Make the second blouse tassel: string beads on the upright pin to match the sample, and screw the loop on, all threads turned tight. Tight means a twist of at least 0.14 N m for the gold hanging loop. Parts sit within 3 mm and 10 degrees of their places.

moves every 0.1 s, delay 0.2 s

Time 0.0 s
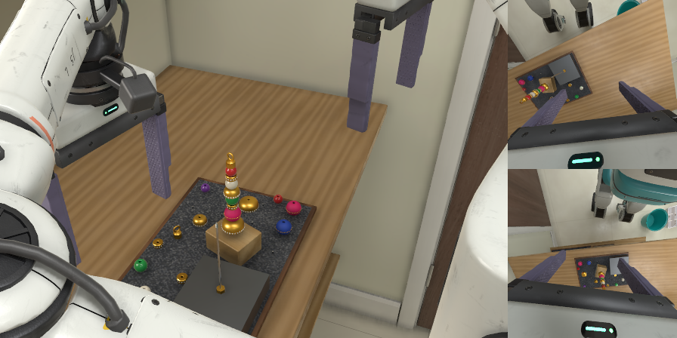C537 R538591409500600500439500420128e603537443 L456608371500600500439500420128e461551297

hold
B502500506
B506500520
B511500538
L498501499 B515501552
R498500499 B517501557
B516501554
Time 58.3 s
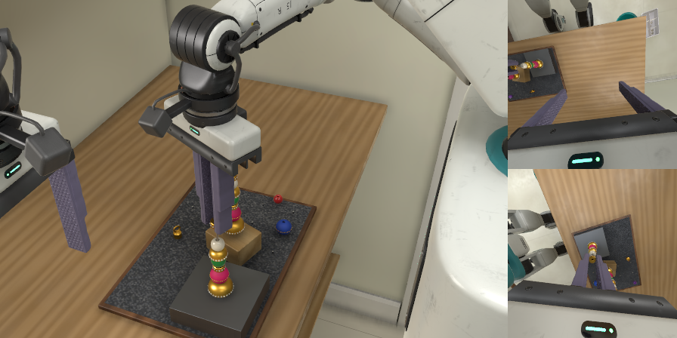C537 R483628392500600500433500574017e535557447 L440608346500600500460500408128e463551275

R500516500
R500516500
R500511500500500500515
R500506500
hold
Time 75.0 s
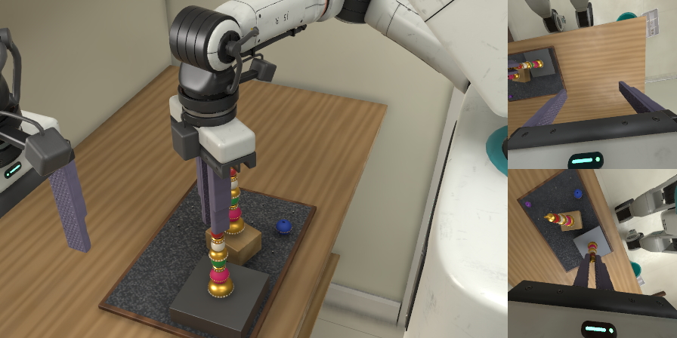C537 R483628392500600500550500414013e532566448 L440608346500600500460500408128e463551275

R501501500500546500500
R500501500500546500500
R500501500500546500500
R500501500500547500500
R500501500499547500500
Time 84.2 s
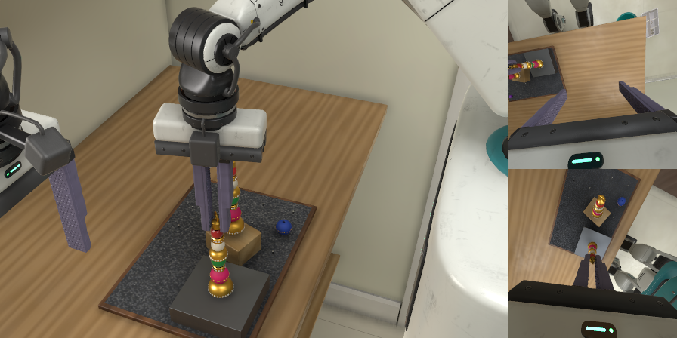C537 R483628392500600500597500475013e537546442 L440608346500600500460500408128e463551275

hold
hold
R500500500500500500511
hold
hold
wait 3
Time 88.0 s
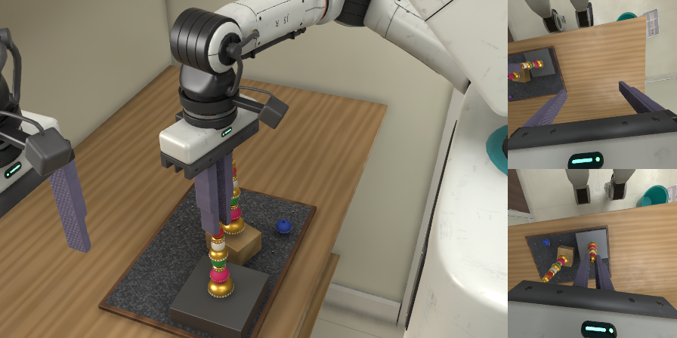C537 R483628392500600500438500421013e532567448 L440608346500600500460500408128e463551275

R500500500500547500500
R500500500500552500500e501491498
R500500500500553500500
R500500500500553500500
R500500500500553500500
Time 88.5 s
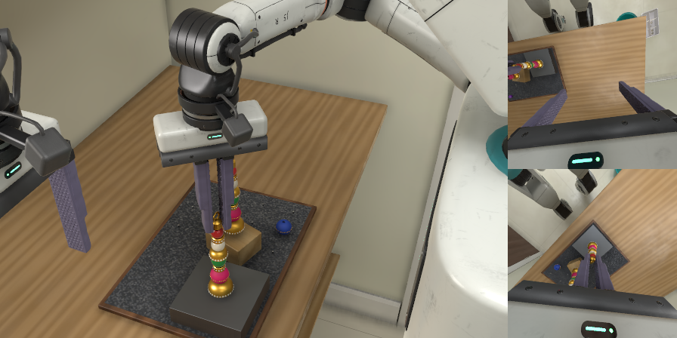C537 R483628392500600500402500483013e533565448 L440608346500600500460500408128e463551275

R500500500500553500500e502492499
R500500500500553500500
R500500500500553501500
R500500500500553501500e503489498
R500500500500553500500
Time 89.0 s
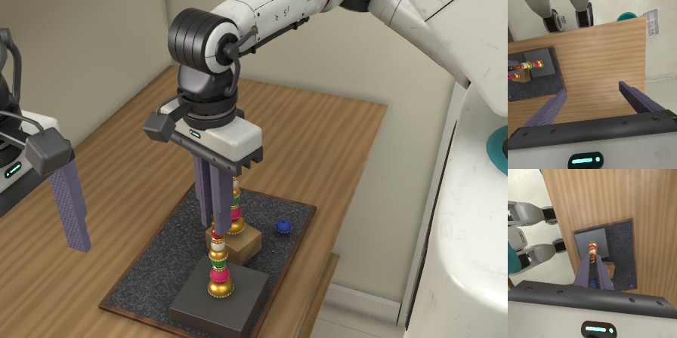C537 R483629392500600500434500575013e533561447 L440608346500600500460500408128e463551275

R500500500500552500500
R500500500500552500500
R500500500500553500500
R500500500500553500500
R500500500500553500500e502488495
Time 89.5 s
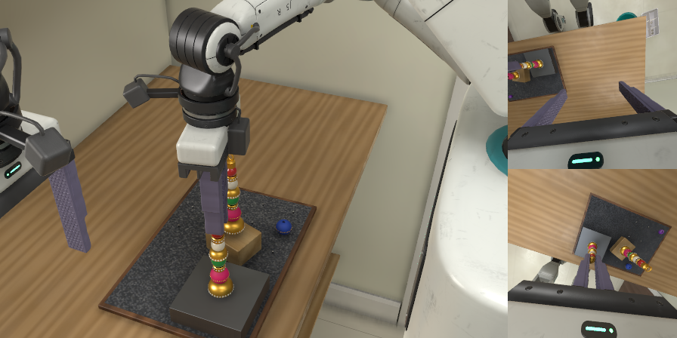C537 R483629392500600500529500596013e535556446 L440608346500600500460500408128e463551275

R500500500500553500500
R500500500500553500500
R500500500500553500500
R500500500500553500500
R500500500500553500500e502486493
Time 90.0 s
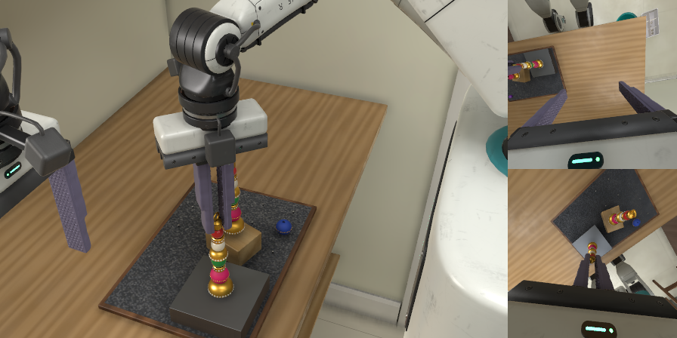C537 R483629392500600500597500525013e536551444 L440608346500600500460500408128e463551275

R500499500500542500500
R500499500500521500500
hold
hold
hold
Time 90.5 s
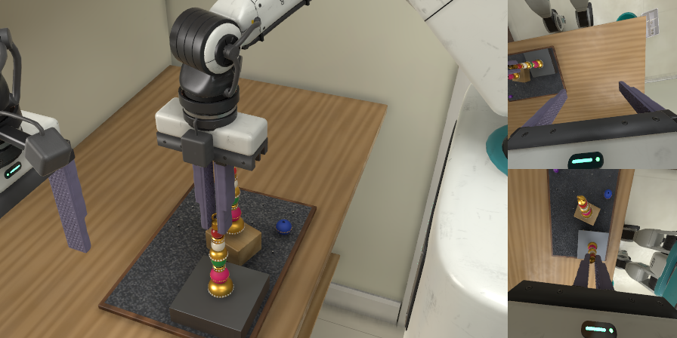C537 R483629392500600500590500457013e537545442 L440608346500600500460500408128e463551275

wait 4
R500499500500501500511
hold
hold
hold
R500499500
hold
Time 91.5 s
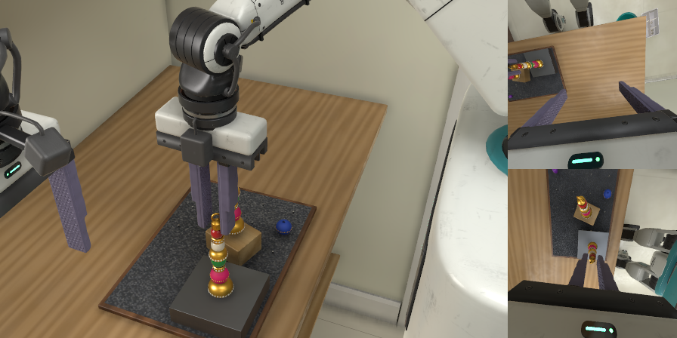C537 R483628392500600500590500457024e537545442 L440608346500600500460500408128e463551275

R500500500500489500500
R500500500501468500500
R500501500501453500500
R500501500500448500500
R500500500500447499500
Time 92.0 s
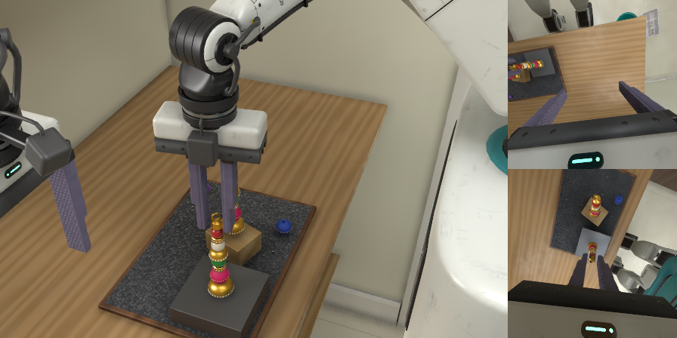C537 R483628392500600501599500488024e536547442 L440608346500600500460500408128e463551275

R500500500500447500500
R500500500500447500500
R500500500500447500500e499506502
R500500500500447500500
R500500500500447500500
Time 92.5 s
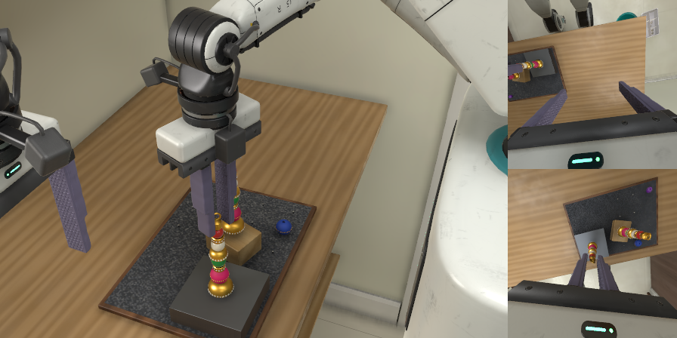C537 R483628392500600500562500578024e535554445 L440608346500600500460500408128e463551275

R500500501500447500500
R500500500500448500500
R500500500500448500500
R500500500500447500500e498506501
R500501500500447500500
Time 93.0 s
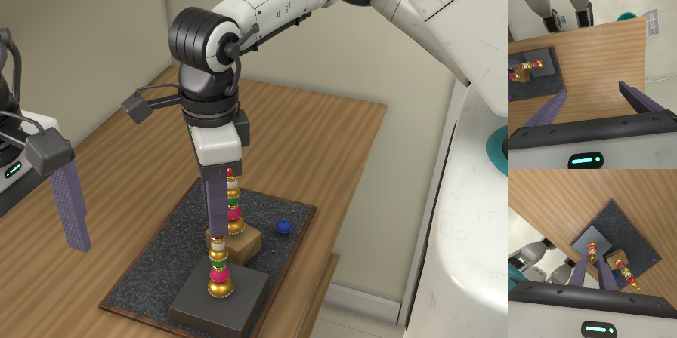C537 R483628392500600500466500594024e534558447 L440608346500600500460500408128e463551275

R500500499500447500500
R500500500500447500500
R500500500500447500500
R500500500500447499500e498505500
R500500500500447500500
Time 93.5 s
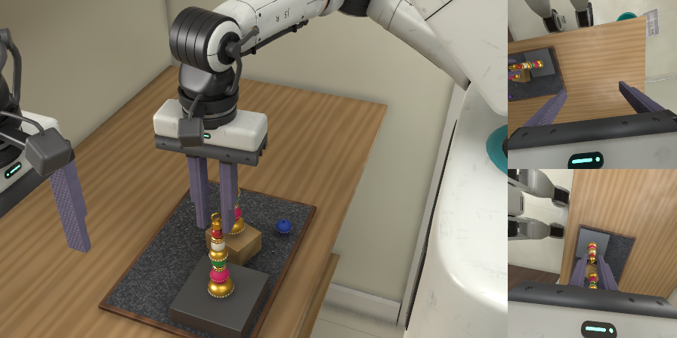C537 R483628392500600500402500520024e533563448 L440608346500600500460500408128e463551275

R500500500500447500500
R500500500500447500500
R500500500501458500486
R500500500501479500500
R500500500
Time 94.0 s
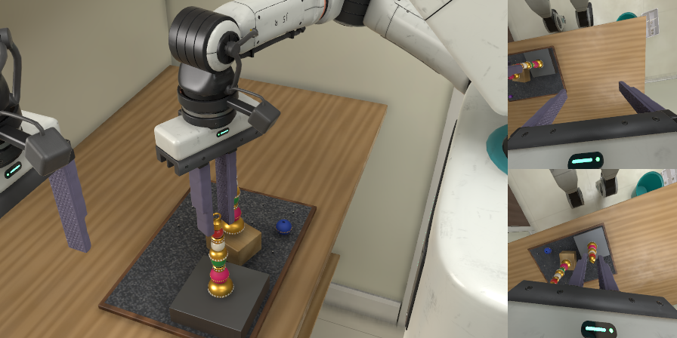C537 R483628392500600500430500429024e532567448 L440608346500600500460500408128e463551275

hold
hold
hold
R500500500500510500496
R500500500500531500500e502494500
R500500500500547500500
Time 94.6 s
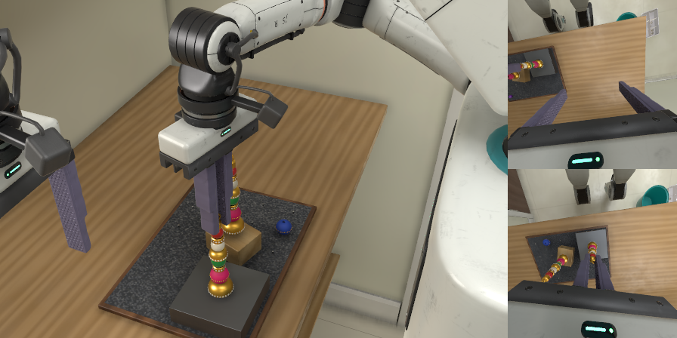C537 R483628392500600500436500423013e532568448 L440608346500600500460500408128e463551275

R500500500500552500500
R500500500500553500500
R500500500500553500500e503491500
R500500500500553500500
R500500500500553501500
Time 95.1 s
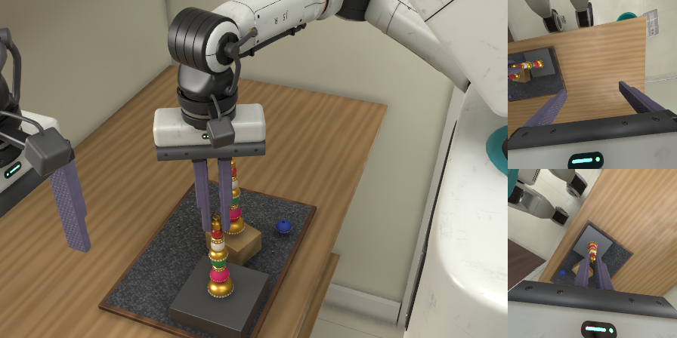C537 R483628392500600500400500503013e532565448 L440608346500600500460500408128e463551275

R500500500500553501500
R500500500500553500500e503491499
R500500500500553500500
R500500500500553500500
R500500500500553500500
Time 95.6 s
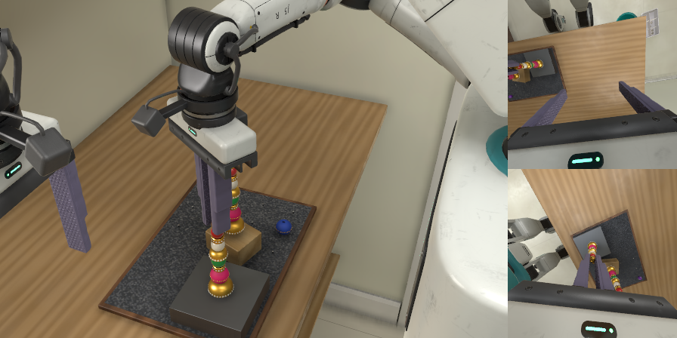C537 R483628392500600500450500587013e533560447 L440608346500600500460500408128e463551275

R500500500500553500500
R500500500500553500500e503488497
R500500500500553500500
R500500500501553500500
R500500500501553500500
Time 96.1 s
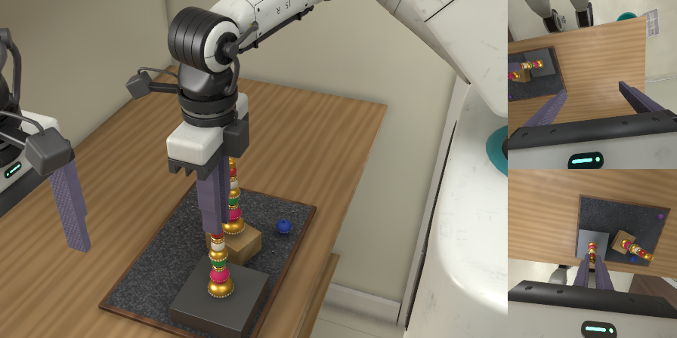C537 R483628392500600500548500588013e535555446 L440608346500600500460500408128e463551275

R500500500500553500500
R500500500500552500500
R500500500500552500500e503486494
R500500500500553500500
R500500500501543500500
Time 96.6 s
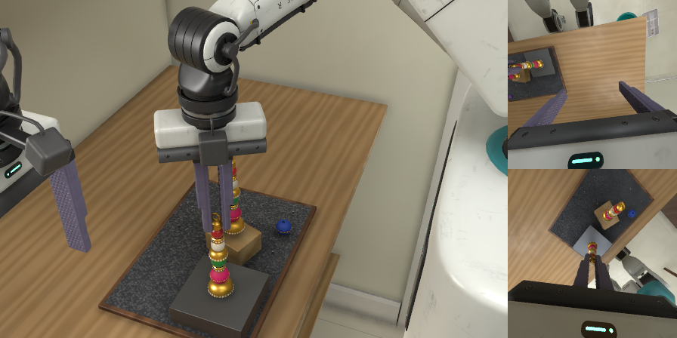C537 R483628392500600500600500506013e536550444 L440608346500600500460500408128e463551275

R500500500501521500500
R500500500500506500500
hold
hold
hold
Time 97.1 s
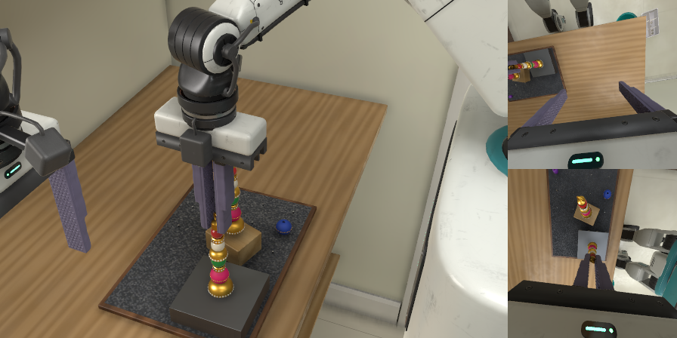C537 R483628392500600500590500457013e537545442 L440608346500600500460500408128e463551275

hold
hold
R500501500
hold
hold
R500501500500500500511
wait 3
R500500500500489500500
R500500500500468500500
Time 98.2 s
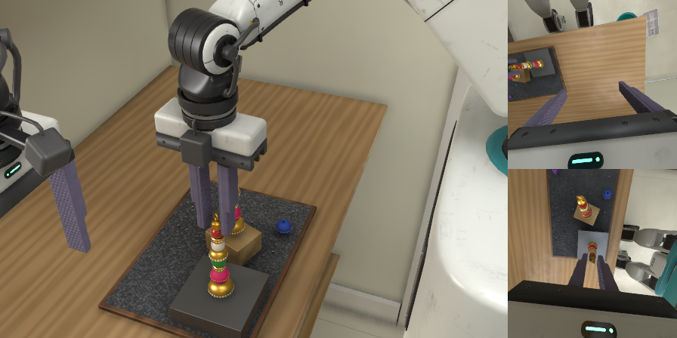C537 R483629392500600500590500457024e537546442 L440608346500600500460500408128e463551275

R500500500500453500500
R500500500500448500500
R500500501500447500500
R500500500500447500500
R500500500500447500500e498508503
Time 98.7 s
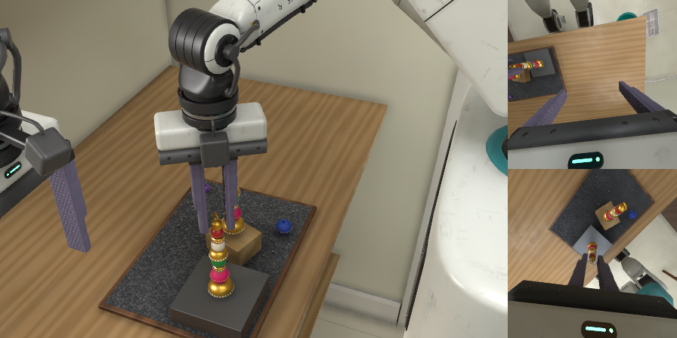C537 R483629392500600500596500528024e536550444 L440608346500600500460500408128e463551275

R500500500500447500500
R500500500500448500500
R500500500500448500500
R500500500500447500500
R500500500500447500500e499507502
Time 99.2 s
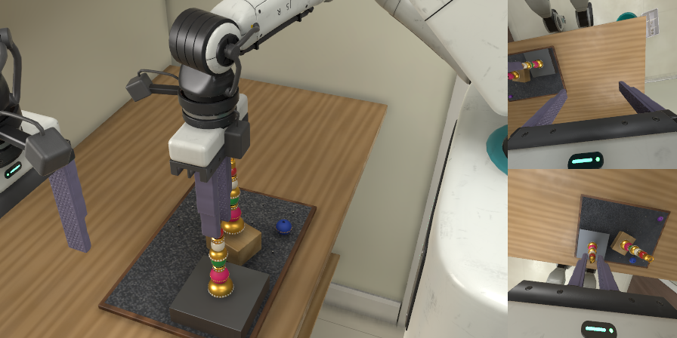C537 R483628392500600500526500596024e534556446 L440608346500600500460500408128e463551275

R500500500500447500500
R500500500500447500500
R500500500500447500500
R500500500500447500500
R500500500500447500500e498505500
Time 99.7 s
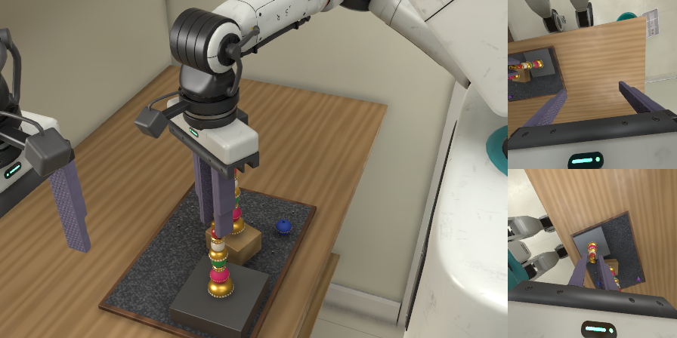C537 R483628392500600500431500573024e534561447 L440608346500600500460500408128e463551275

R500500500500447499500
R500500500500447500500
R500501500500447500500
R500501500500448500500
R499500500500448500500e498503499
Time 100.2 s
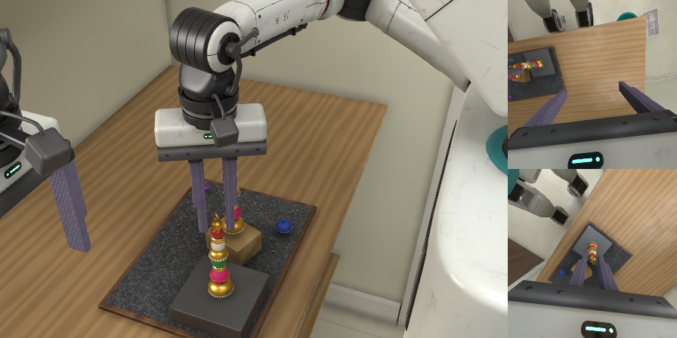C537 R483628392500600500402500479024e533565448 L440608346500600500460500408128e463551275

R500500500501457500486
R500500500500478500500
hold
R500500500
hold
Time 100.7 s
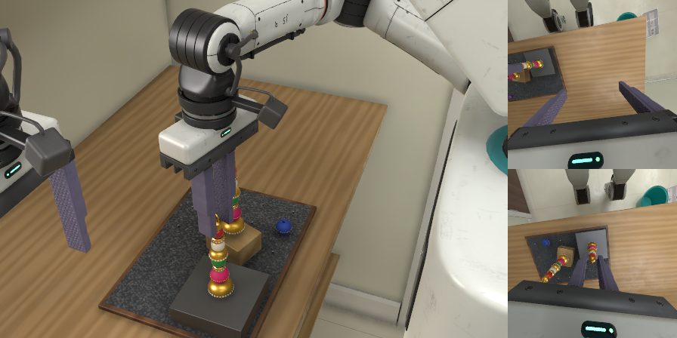C537 R483629392500600500438500421024e532567448 L440608346500600500460500408128e463551275

hold
R500499500500510500500
R500499500500532500496
R500499500500548500500
R500499500500552500500
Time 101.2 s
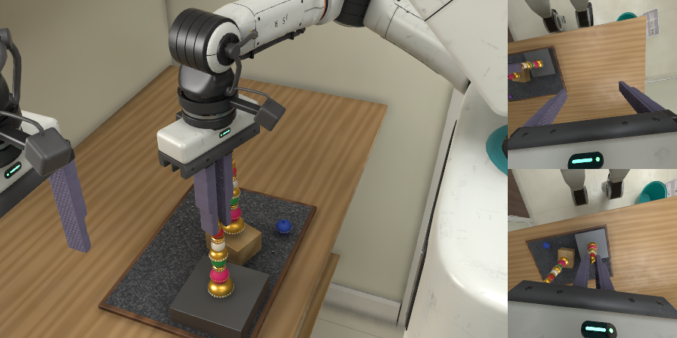C537 R483629392500600500428500430013e532567448 L440608346500600500460500408128e463551275

R500499500500552500500e502491499
R500499500500553500500
R500499500500553500500
R500499500500553500500
R500499500500553500500e502490498
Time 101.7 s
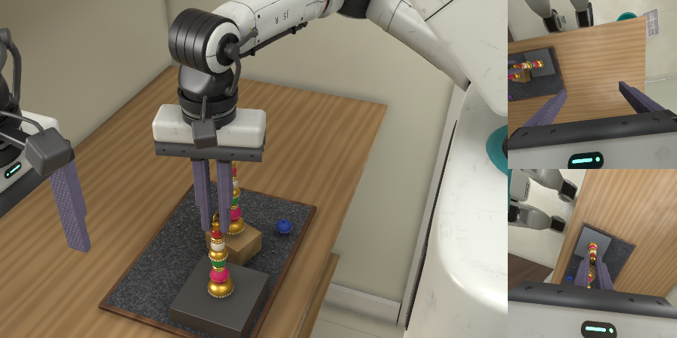C537 R483629392500600500403500523013e533564448 L440608346500600500460500408128e463551275

R500499500500553500500
R500499500500553500500
R500499500500553500500
R500499499501553500500
R500499499501553500500e502488496
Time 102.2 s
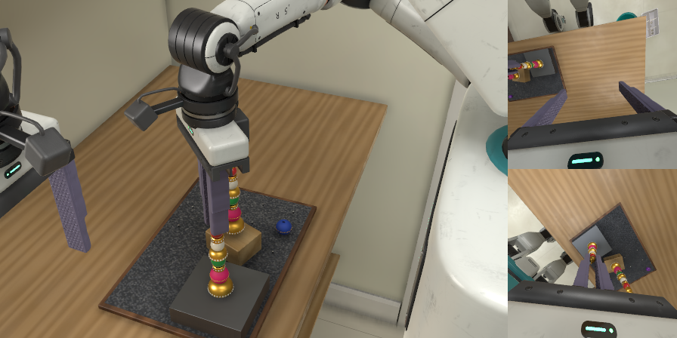C537 R483629392500600500469500595013e534560447 L440608346500600500460500408128e463551275

R500499500500553500500
R500499501500553500500
R500499500500553500500
R500499500500553500500
R500499500500552500500e503487496
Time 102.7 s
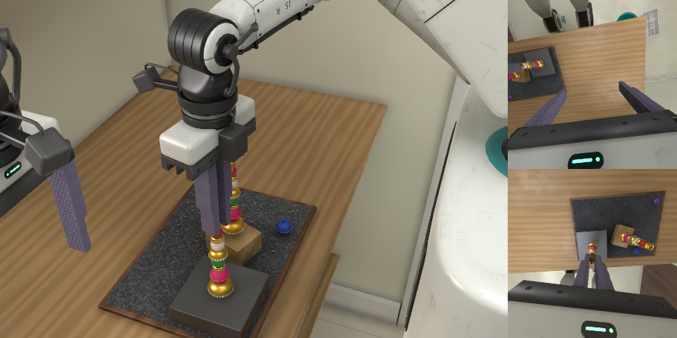C537 R483629392500600500565500576013e535555445 L440608346500600500460500408128e463551275

R500499500500552500500
R500499500501553500500
R500499500501553500500
R500499500500543500500
R500499500500522500500
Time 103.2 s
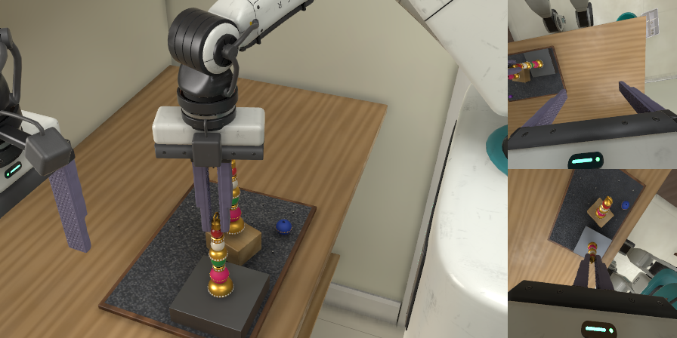C537 R483629392500600500599500485013e536549443 L440608346500600500460500408128e463551275

hold
hold
hold
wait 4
R501499501500500500511
hold
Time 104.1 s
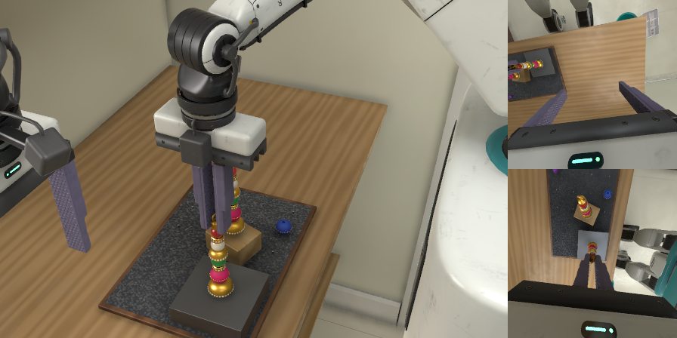C537 R483629392500600500590500457013e536546442 L440608346500600500460500408128e463551275

R500499500
hold
hold
hold
R500500500500489500500
